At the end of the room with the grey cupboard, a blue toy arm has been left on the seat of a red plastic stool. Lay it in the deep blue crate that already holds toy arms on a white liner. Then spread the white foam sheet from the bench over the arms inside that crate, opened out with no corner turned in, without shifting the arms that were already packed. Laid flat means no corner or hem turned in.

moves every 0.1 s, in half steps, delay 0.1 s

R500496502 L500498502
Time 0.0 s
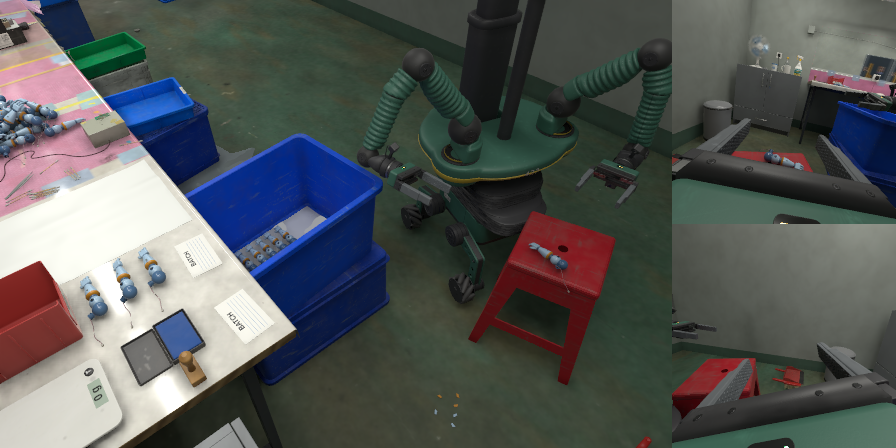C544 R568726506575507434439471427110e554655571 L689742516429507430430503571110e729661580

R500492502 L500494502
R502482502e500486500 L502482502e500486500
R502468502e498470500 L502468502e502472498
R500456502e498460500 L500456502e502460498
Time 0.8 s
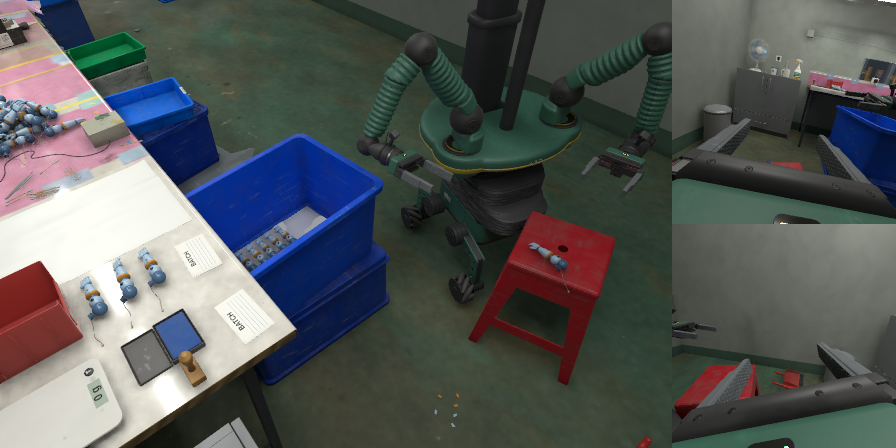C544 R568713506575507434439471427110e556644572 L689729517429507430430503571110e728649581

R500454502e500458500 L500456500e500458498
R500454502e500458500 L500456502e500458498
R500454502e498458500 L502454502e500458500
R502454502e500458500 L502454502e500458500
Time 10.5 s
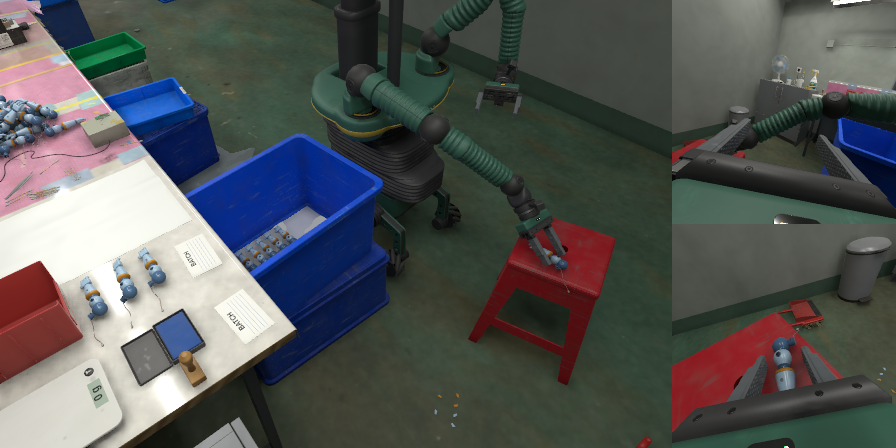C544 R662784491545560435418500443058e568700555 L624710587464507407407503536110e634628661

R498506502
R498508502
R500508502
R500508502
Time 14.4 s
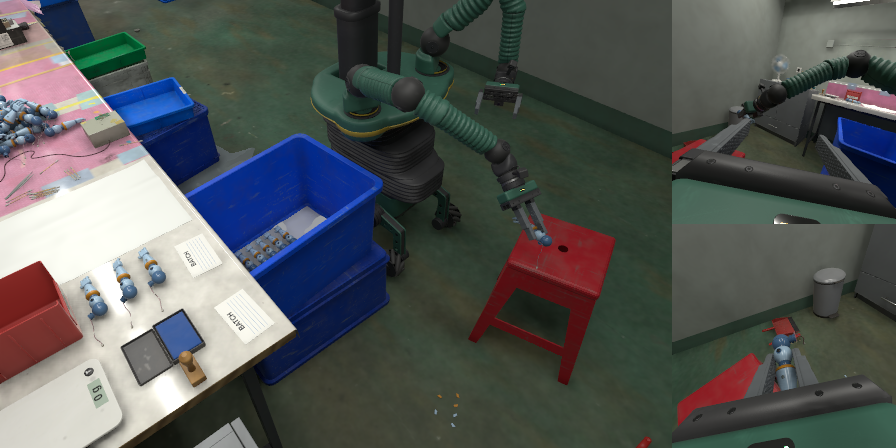C544 R630742476536560429411500455029e539659541 L623710587464507407407503536110e634628661

R399472454500514500500
R398472456500514500500
R398472458500514500500
R398472460500514500500
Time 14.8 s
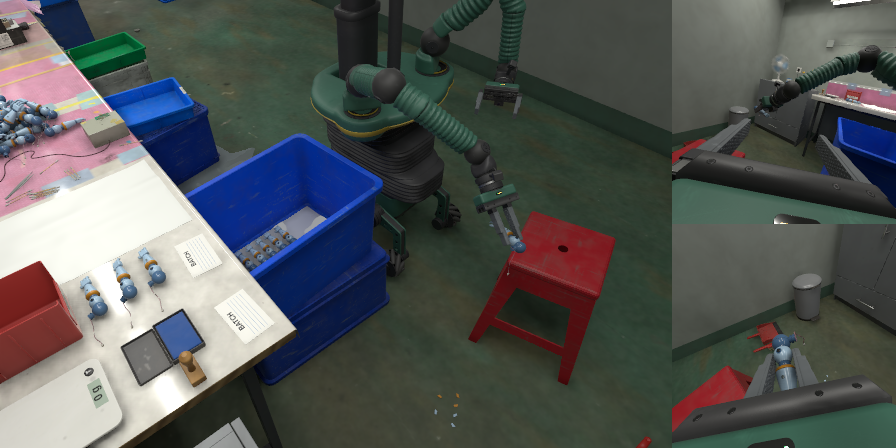C544 R611737468530560426407500463029e529653541 L623710587464507407407503536110e634628661

R397472464500512502500
R395474468500512502500
R393476472500514500500
R394476474500514500500
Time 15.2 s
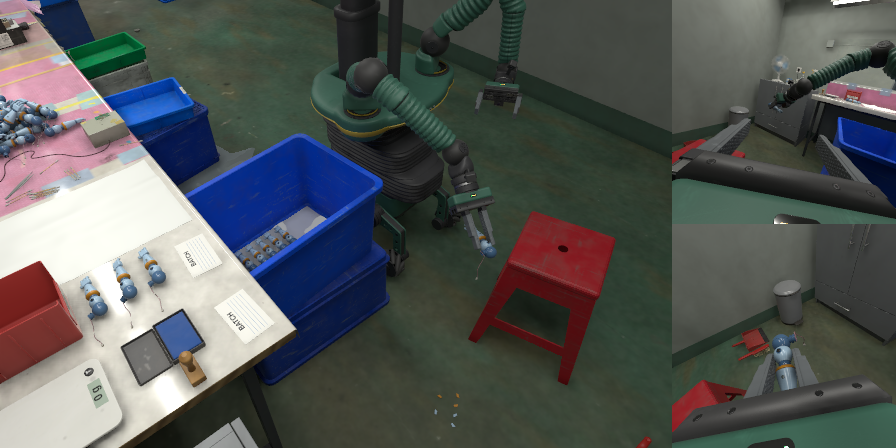C544 R589732460523560423404500471029e517646543 L623710587464507407407503536110e634628661

R394476478500514500500
R391478482500516500500
R391478488500516500500
R390480490500514500500
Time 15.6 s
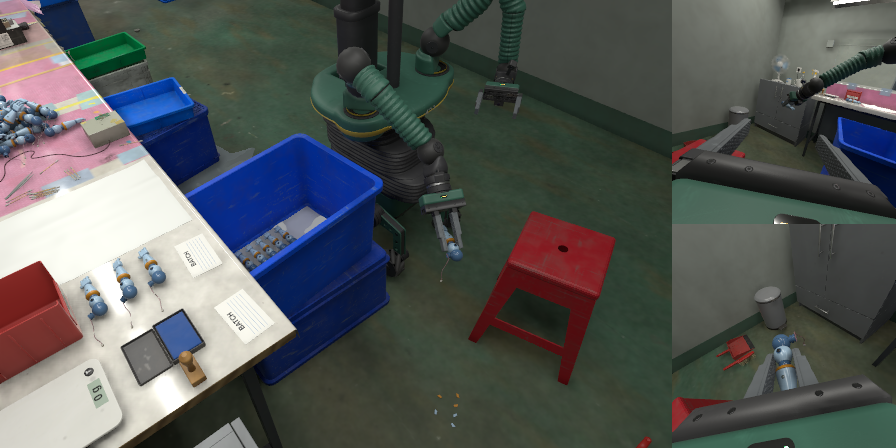C544 R566728455515560421402500482029e506640547 L623710587464507407407503536110e634628661

R392482494500514500500
R389482500500514502500
R391482504500516502500
R390484508500516500500
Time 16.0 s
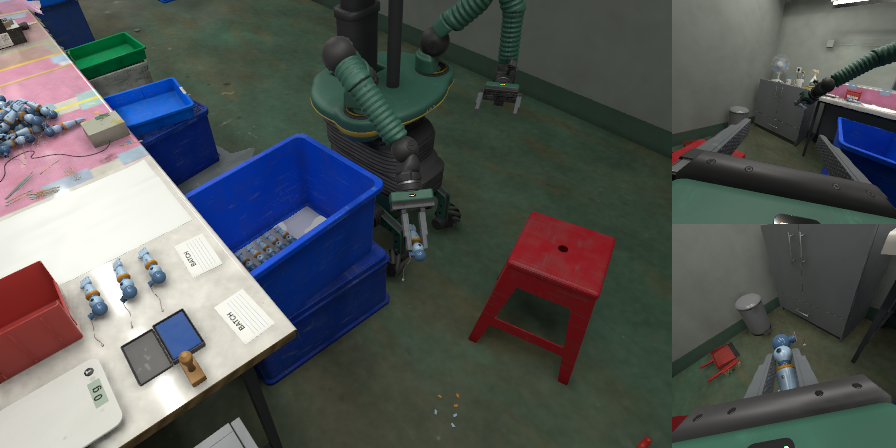C544 R539724454505560420400500494029e494634556 L623710587464507407407503536110e634628661

R390486512500516500500
R390488516500514500500
R391490520500514500500
R391490522500516500500
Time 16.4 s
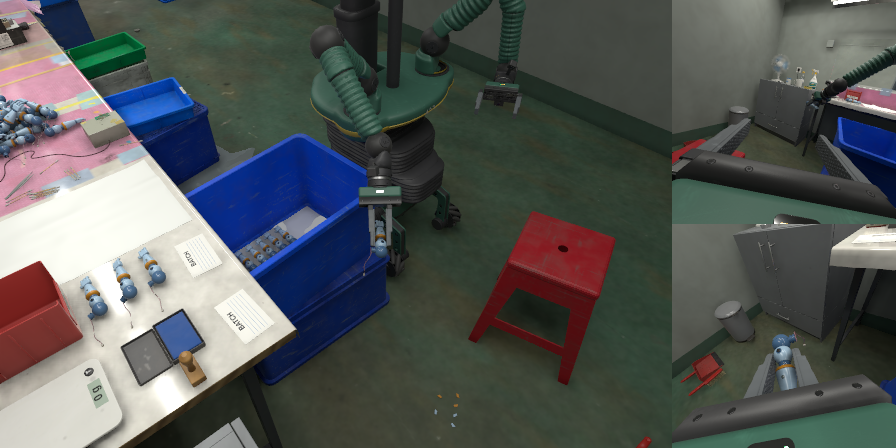C544 R518722456497560420400500503029e488631561 L623710587464507407407503536110e634628661

R392490526500516500500
R394494532500516500500
R393494534500516502500
R395496538500516502500
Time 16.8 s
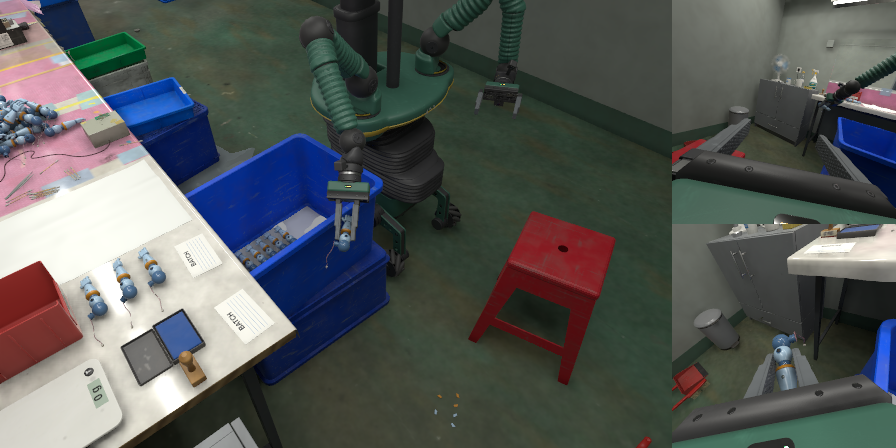C544 R495721461489560421401500515029e482628570 L623710587464507407407503536110e634628661

R397498543500518500500
R398500549500518500500
R399502553500518500500
R403506555500516500500
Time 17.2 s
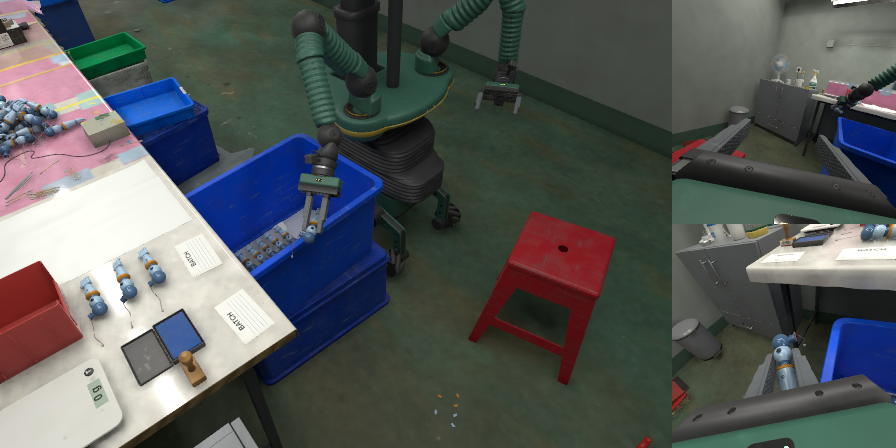C544 R470722471477560423404500528029e474626580 L623710587464507407407503536110e634628661

R405506560500516500500
R408506562500518500500
R408506564500518500500
R408508564500516500500e484500534
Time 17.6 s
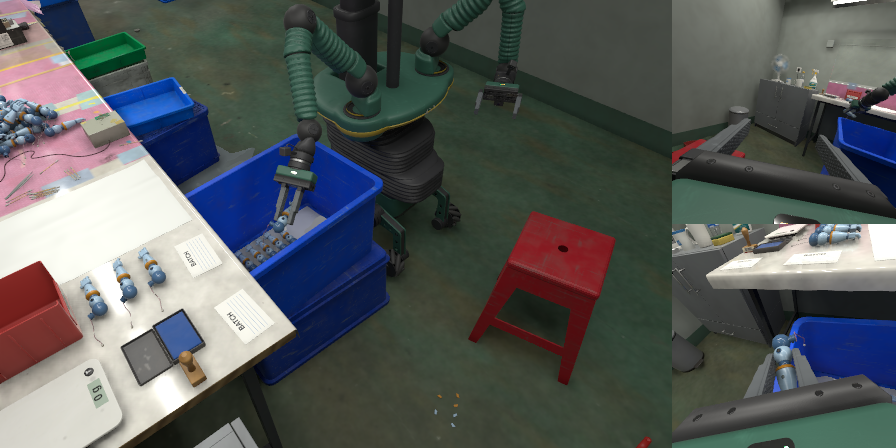C544 R452723482469560426408500539029e470626587 L623710587464507407407503536110e634628661

R408508564500516500500e493496527
R412508563500516502500e493498527
R425506556500514502500
R441504544500512500500
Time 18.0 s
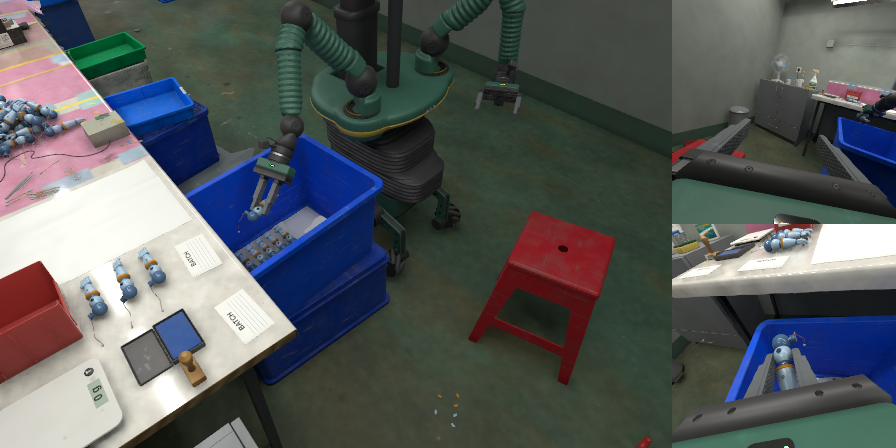C544 R433726496461560430413500549029e467626595 L623710587464507407407503536110e634629661

R467500524
hold
hold
hold
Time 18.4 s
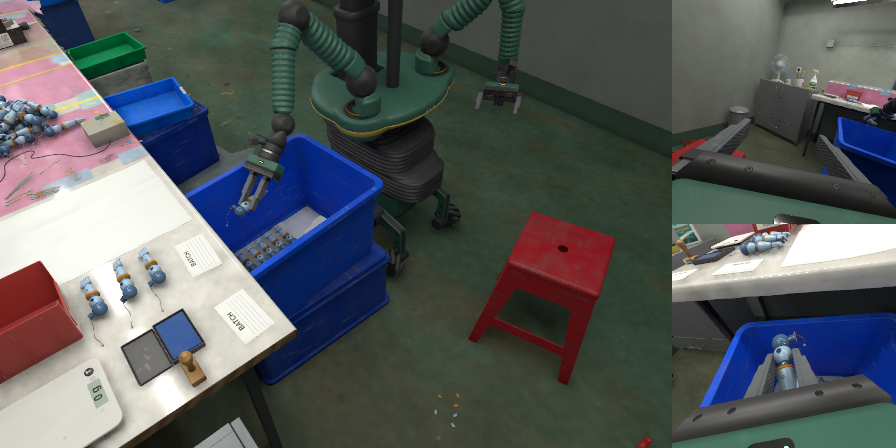C544 R425727501457560433416500554029e465627598 L623710587464507407407503536110e634628661

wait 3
R502496502
hold
hold
R510528503e486514484
R518562504e465538474
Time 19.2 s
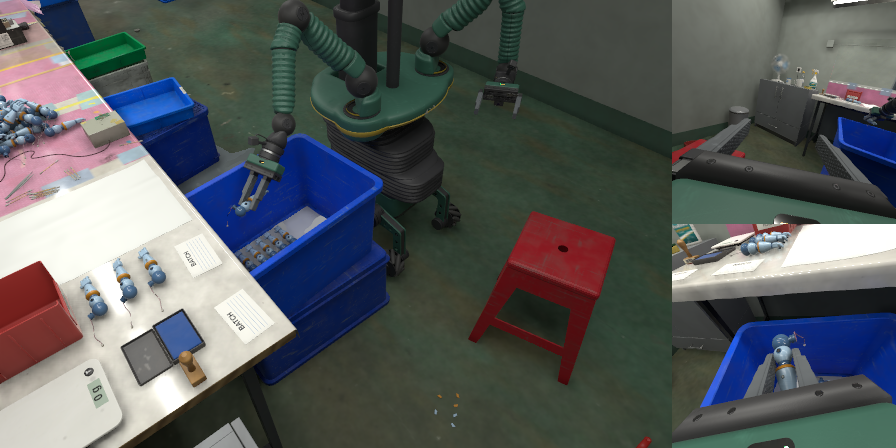C544 R425727501457560433416500554029e465627598 L623709587464507407407503536110e634628661

R524586503e447560470
R526596503
R530600503
R530600503
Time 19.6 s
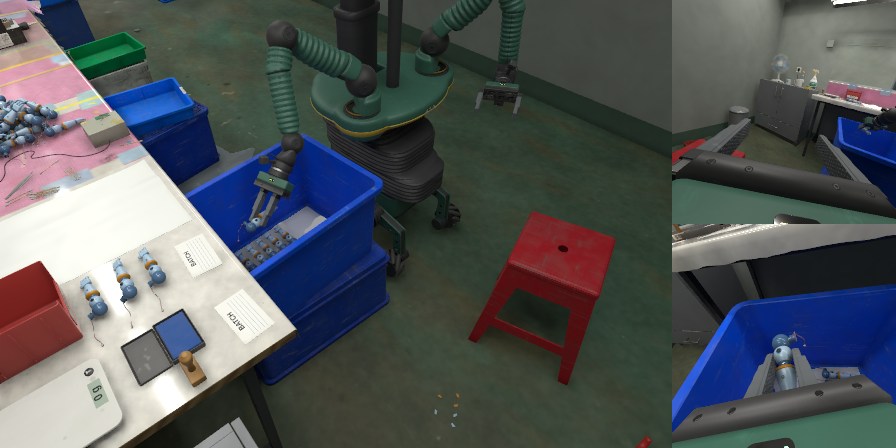C544 R431750502457560433416500554029e452643590 L623709587464507407407503536110e634628661

R530600503
R530600503
R530600503
R530600505
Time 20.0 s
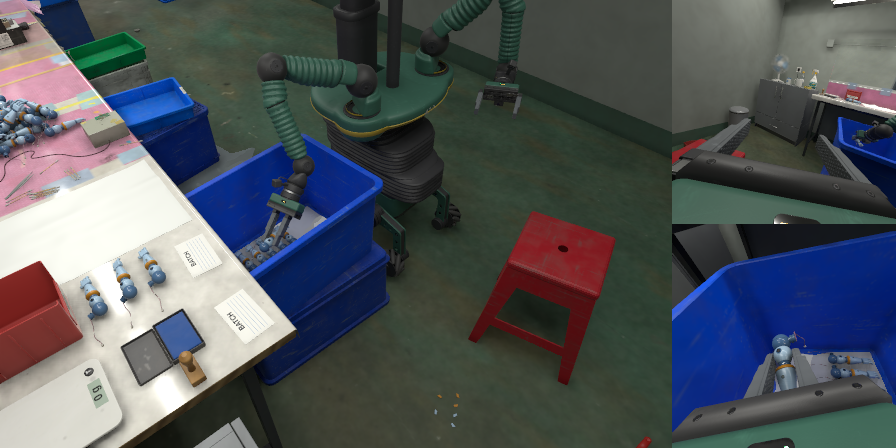C544 R437770502457560433416500554029e445659584 L623710587464507407407503536110e634628661

R530600503
R528600503
R524598505
R522594502
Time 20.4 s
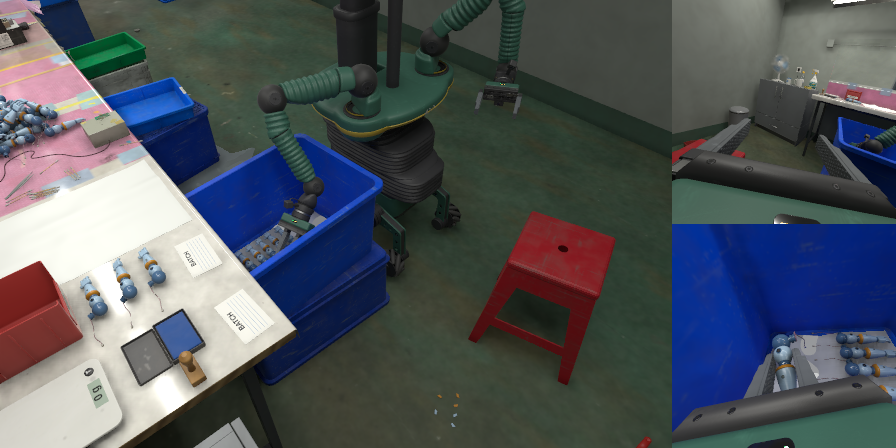C544 R443792502457560433416500554029e443682578 L623710587464507407407503536110e634628661

R514592504
R508586503e520580486
R504576502e521568488
R502564502
